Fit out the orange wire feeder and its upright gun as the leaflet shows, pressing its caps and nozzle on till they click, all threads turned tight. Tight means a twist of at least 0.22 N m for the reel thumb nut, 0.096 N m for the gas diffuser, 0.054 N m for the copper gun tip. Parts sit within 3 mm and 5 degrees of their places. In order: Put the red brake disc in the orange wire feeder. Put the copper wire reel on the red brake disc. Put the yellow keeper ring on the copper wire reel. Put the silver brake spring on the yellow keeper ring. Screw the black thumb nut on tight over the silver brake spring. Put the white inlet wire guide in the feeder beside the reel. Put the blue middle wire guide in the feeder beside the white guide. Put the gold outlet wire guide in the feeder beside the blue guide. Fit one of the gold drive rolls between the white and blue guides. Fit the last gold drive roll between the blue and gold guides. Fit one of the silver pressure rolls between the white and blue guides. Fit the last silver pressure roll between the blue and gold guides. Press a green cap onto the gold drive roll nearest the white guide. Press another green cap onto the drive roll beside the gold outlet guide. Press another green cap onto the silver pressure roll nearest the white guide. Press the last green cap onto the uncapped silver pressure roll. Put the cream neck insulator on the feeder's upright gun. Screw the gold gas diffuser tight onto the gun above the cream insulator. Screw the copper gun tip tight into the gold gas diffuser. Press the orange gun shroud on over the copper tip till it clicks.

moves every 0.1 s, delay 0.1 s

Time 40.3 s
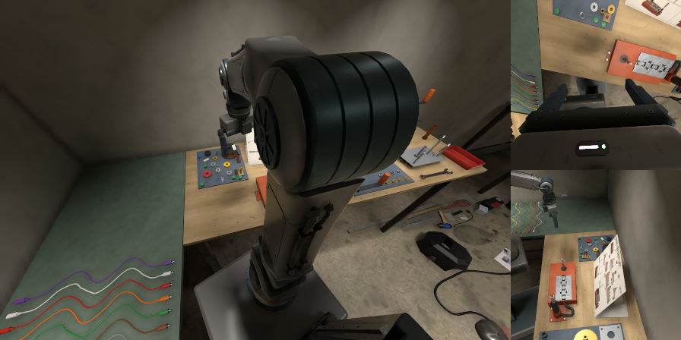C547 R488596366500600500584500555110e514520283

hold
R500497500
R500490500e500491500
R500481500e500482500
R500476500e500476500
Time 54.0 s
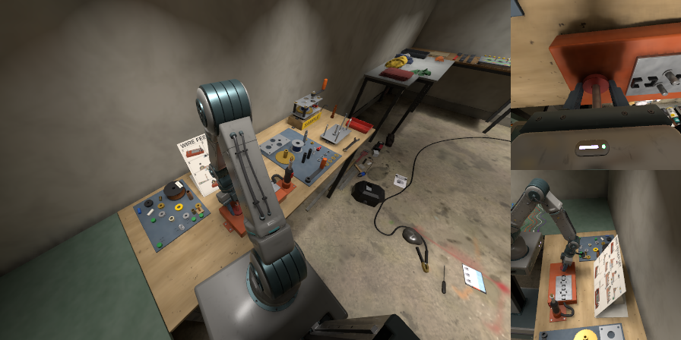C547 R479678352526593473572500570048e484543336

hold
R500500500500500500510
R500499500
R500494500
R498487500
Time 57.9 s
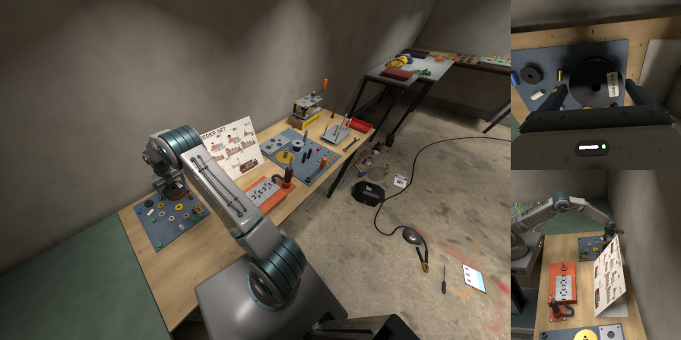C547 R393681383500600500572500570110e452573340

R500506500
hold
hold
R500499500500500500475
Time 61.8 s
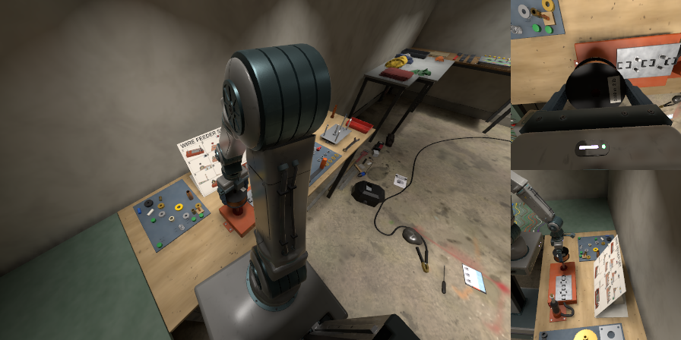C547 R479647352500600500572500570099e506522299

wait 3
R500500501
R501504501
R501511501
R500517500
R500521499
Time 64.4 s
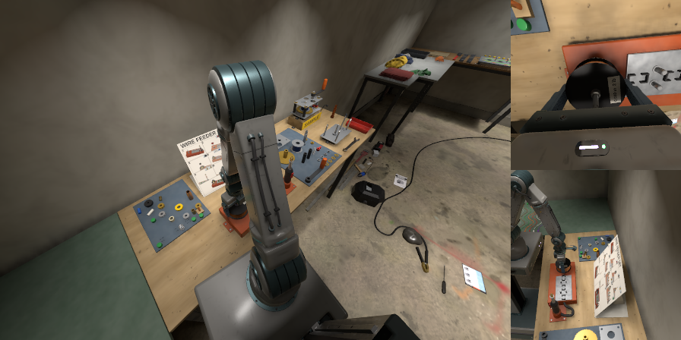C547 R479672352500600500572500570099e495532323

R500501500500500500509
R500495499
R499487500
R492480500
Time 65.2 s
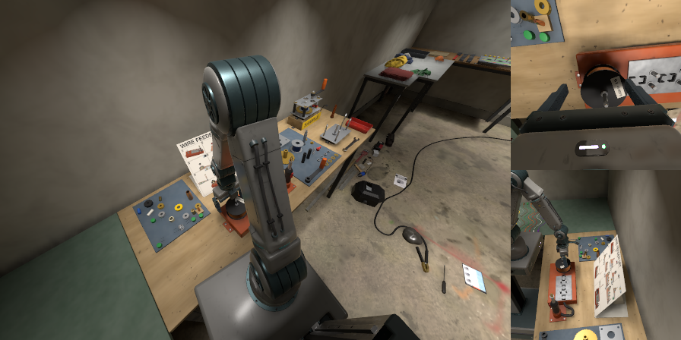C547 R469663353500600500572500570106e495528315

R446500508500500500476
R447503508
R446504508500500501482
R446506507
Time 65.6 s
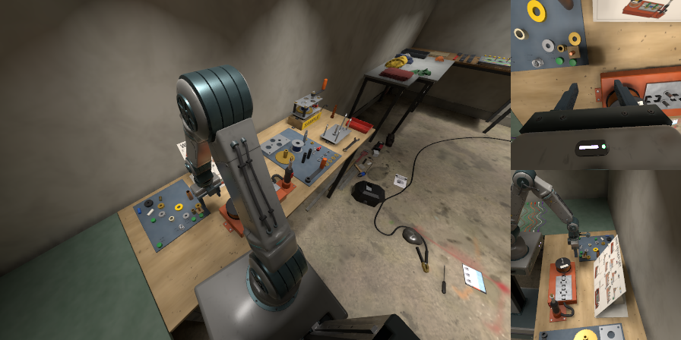C547 R448663356500600500572500570053e485532317

R446507507500500500500
R446509507
R447511507
R449514507
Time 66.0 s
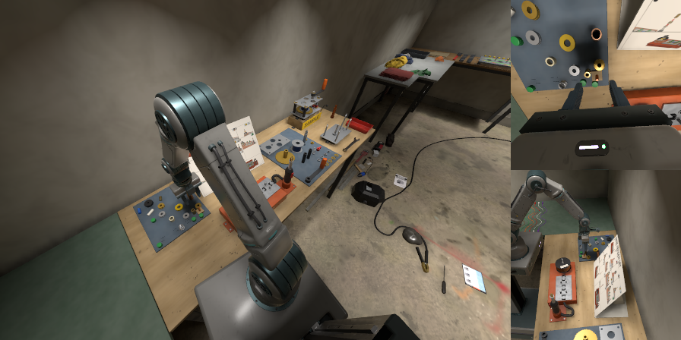C547 R426666359501600500572500569049e472540321

R451516507
R459518506
R469518504
R482516503
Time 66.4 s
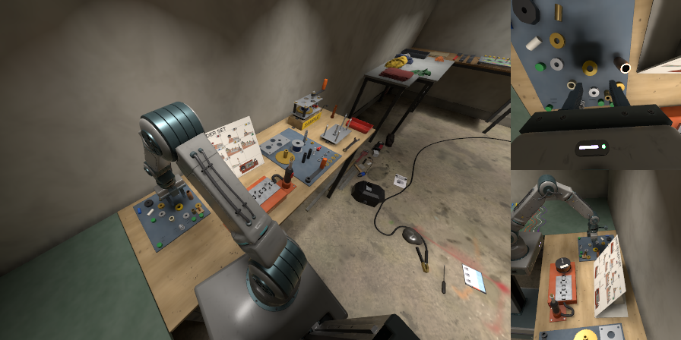C547 R408673361501600500572500569049e460550325

R491513502
R497509501
R498505500
hold
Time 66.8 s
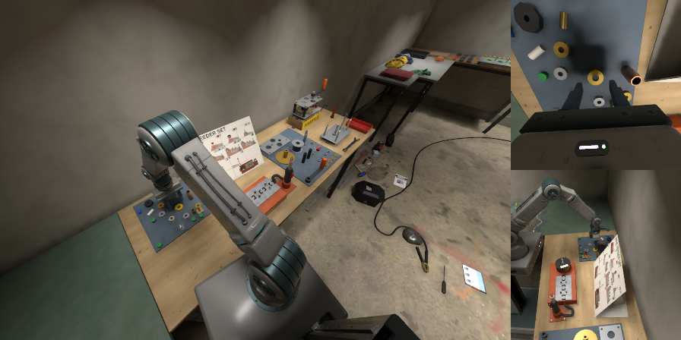C547 R404678361500600500572500569049e455556326

R500501500
hold
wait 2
R501506500
R501512500
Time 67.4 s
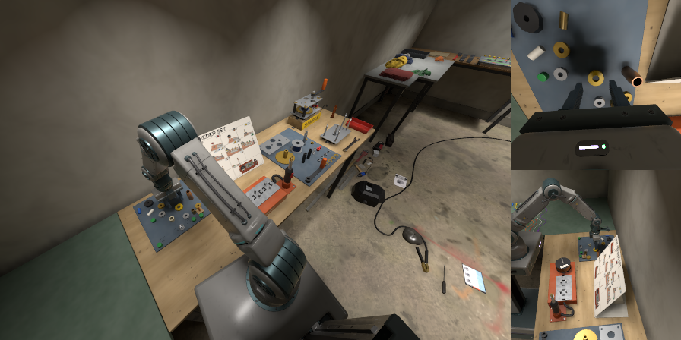C547 R404678361500600500572500569049e455556326

R501519500
R501522500
R501521499
R500515500
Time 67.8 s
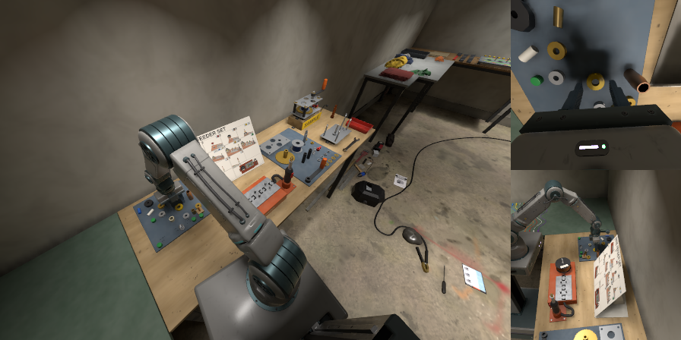C547 R404685361500600500572500569049e452560328

R500508500
R500504500
hold
hold
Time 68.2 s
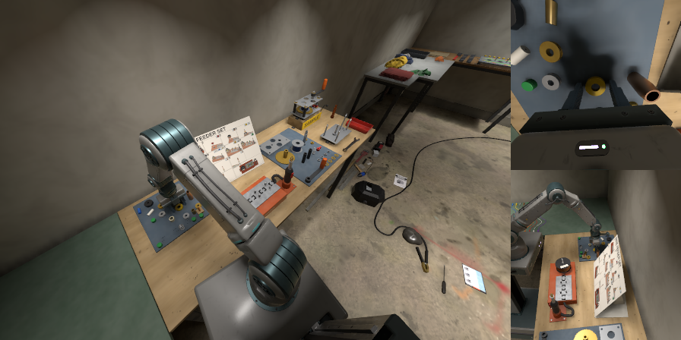C547 R404689361500600500572500569049e451563329

R500500500500500500473
hold
hold
hold
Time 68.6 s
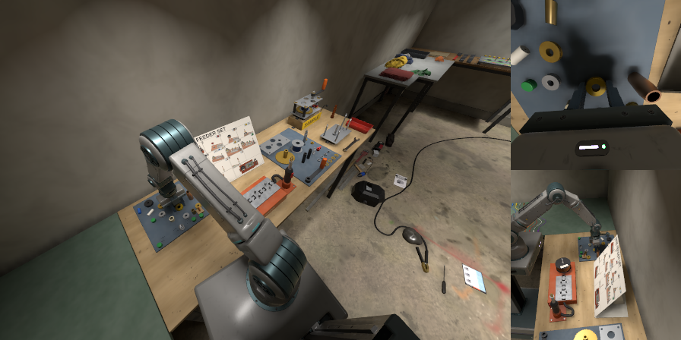C547 R404689361500600500572500569036e451563329

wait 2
R500493500
R502485500
R508475499
R517469498
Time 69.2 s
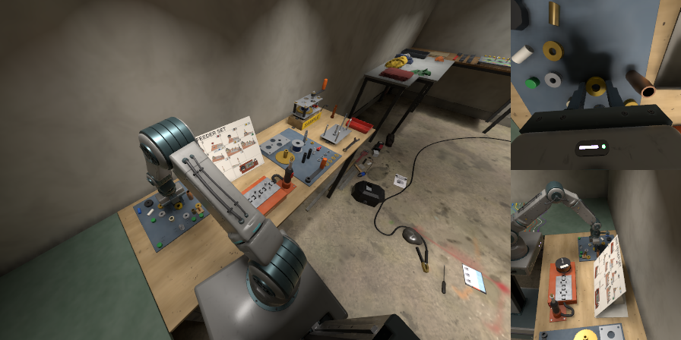C547 R405686361500600500572500569036e452561329

R529465496
R541465495
R548467494
R549469494
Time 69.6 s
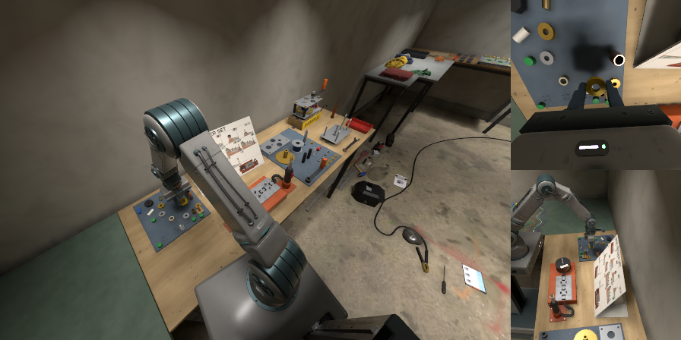C547 R417672360500600500572500570036e462549325

R550472493
R551473493
R552475493
R553476493
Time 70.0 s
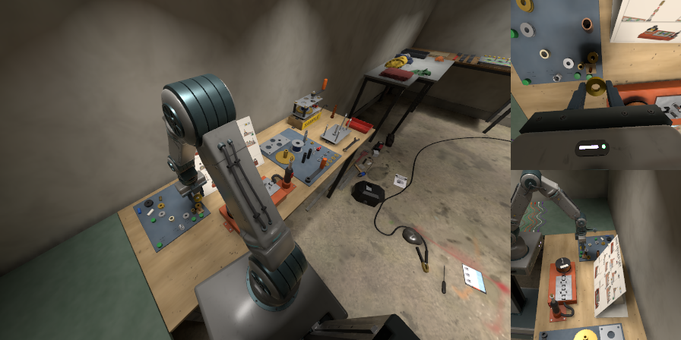C547 R438660357500600501572500570036e477536319

R553477492
R553478492
R554480493
R554483493
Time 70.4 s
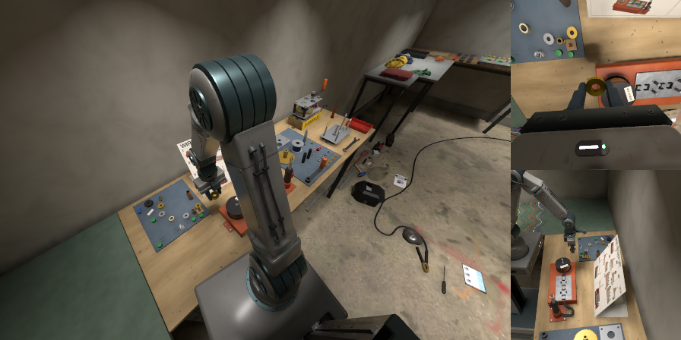C547 R459651354500600500572500570036e493527310

R547490494499500500500
R537497495
R524504497
R514508499
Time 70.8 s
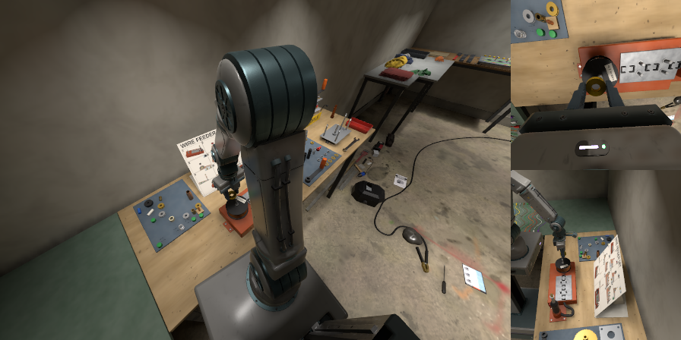C547 R477648352499600500572501570036e503523302

R507508499
R502506500
hold
R500501500
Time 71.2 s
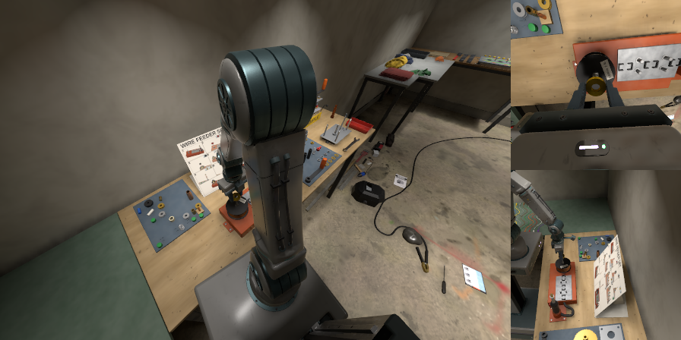C547 R479651352500600500572501570036e503523303

hold
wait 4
R500503500
R500507500
R500513500
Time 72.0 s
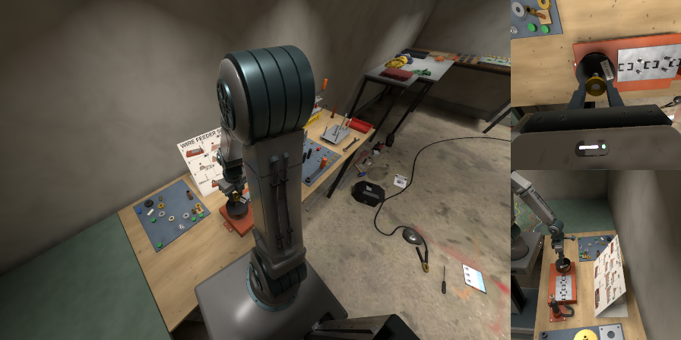C547 R479652352500600500572500570036e503523303

R500517500
R500520500
R500520500
R500517500
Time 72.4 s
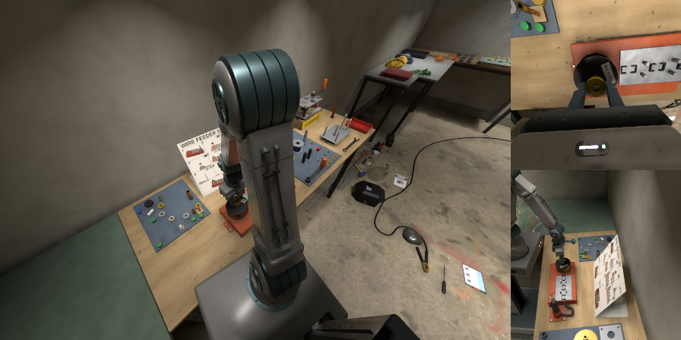C547 R479659352500600499572501570036e500525309

R500514500
R500511500
R500508500
R500505500
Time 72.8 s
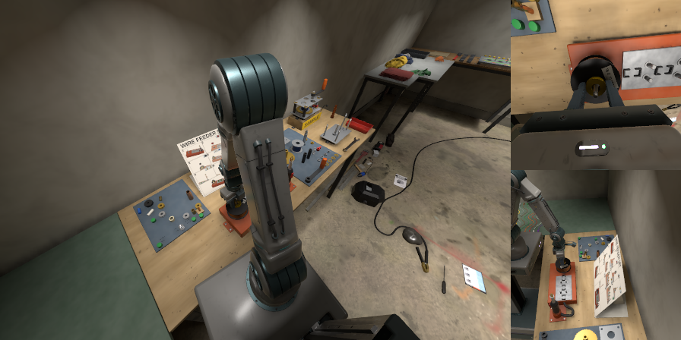C547 R479664352500600500572501570036e498528315

hold
R500501500
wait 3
R500500500500500500510
R500499500
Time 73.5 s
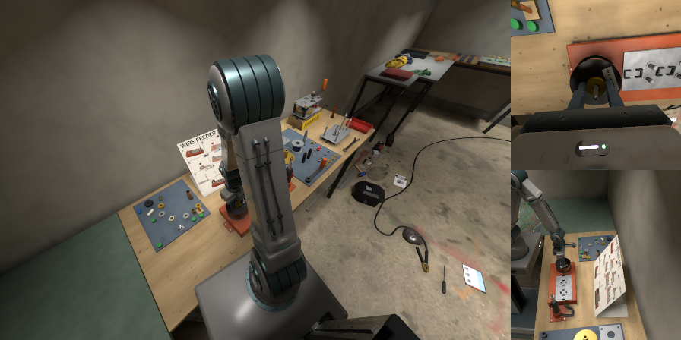C547 R479665352500600500572501570036e497528316

R500493500
R500485500
R495474498
R488468496
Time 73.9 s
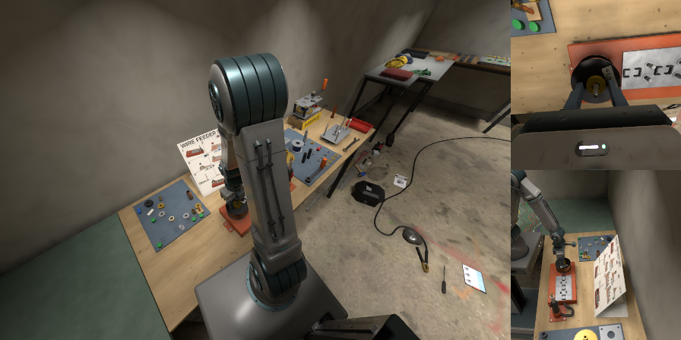C547 R479663352500600500572500570046e498527313

R471471492
R455480489500500499494
R445494486
R443505486500500500493
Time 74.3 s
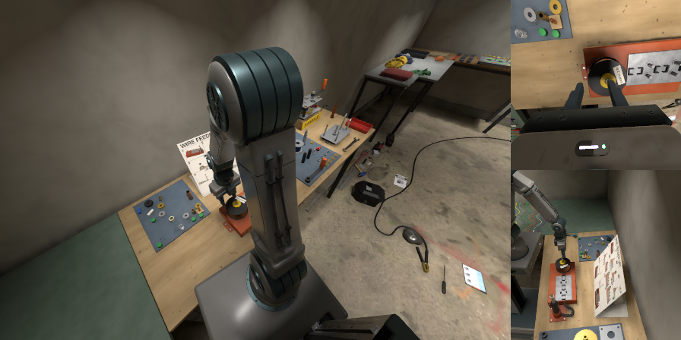C547 R469652349500600500572500570042e499524304

R444514485
R444517486
R444520486
R446521486
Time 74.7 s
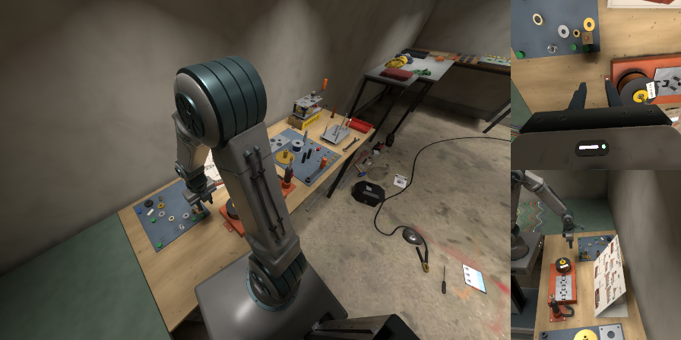C547 R446656343500600500572500570035e487528308

R448525486
R450527487
R459527490
R470525493
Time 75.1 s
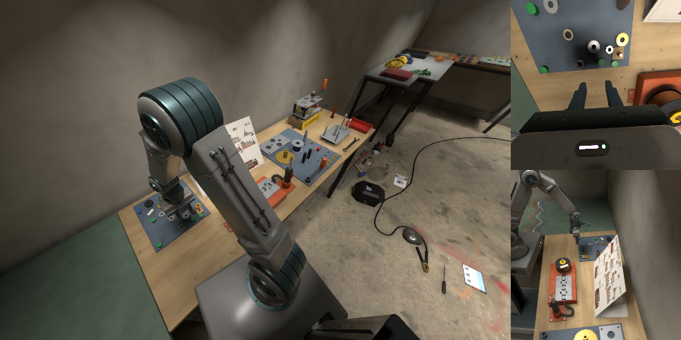C547 R425665337501600500572500570035e471536312

R483521496
R492516498
R497510499
R499506500
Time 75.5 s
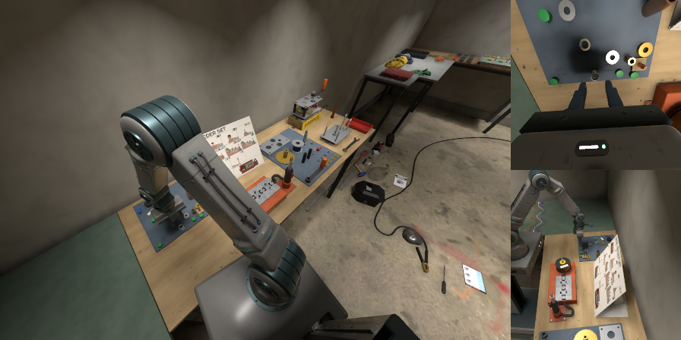C547 R416674335500600500572500570035e461543313

hold
hold
hold
hold
hold
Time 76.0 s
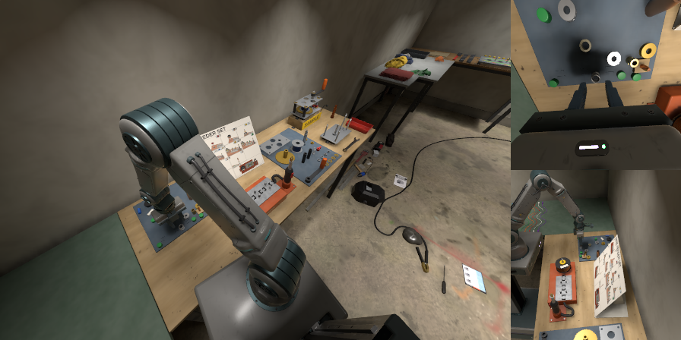C547 R416676335500600500572500570035e460544314

R500506500
R500513500
R500522500
R500526500
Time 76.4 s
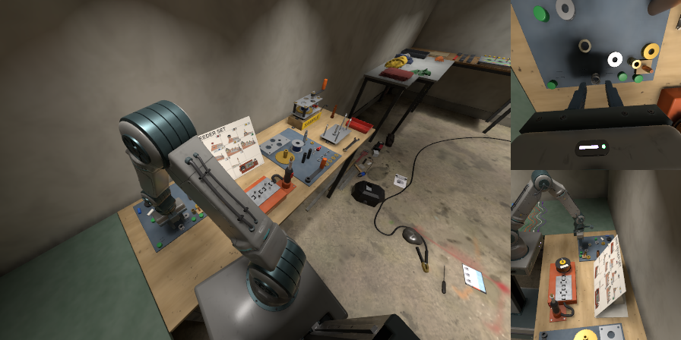C547 R416679335500600500572500570035e459545315

R500523501
R500516501
R501509500
R500505500
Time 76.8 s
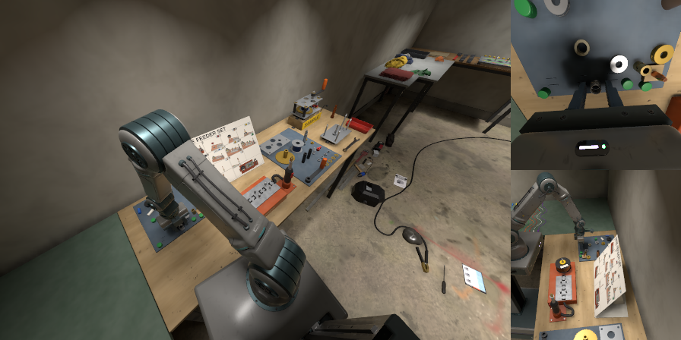C547 R416687335500600500572500569035e454551317

hold
R500501500
hold
R501500499500500500474
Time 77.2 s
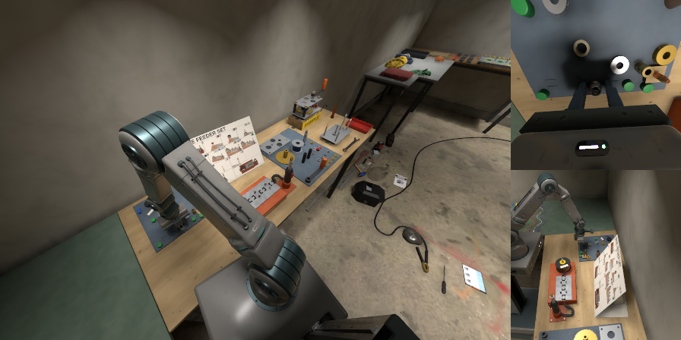C547 R416688335500600500572500570035e453552318

hold
hold
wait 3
R500493500
R501486501
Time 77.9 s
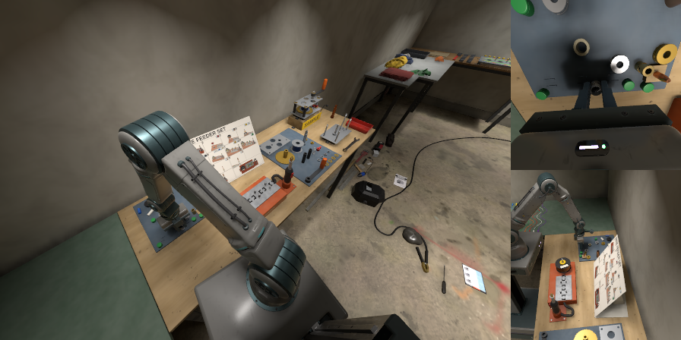C547 R416688335500600500572500570020e453552318

R506477502
R513471503
R523466506
R532465508
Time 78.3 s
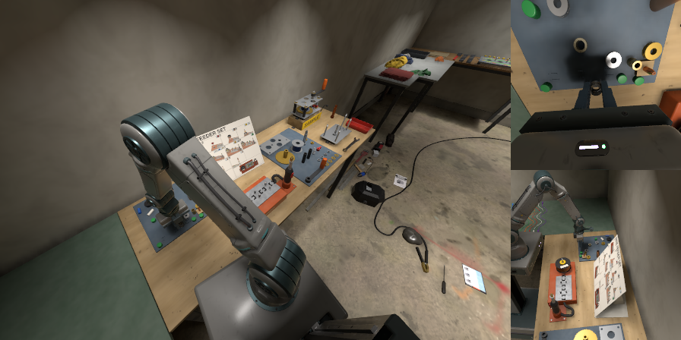C547 R418680335500600500572500569020e459546316

R540467510
R542469511
R543471511
R544473511
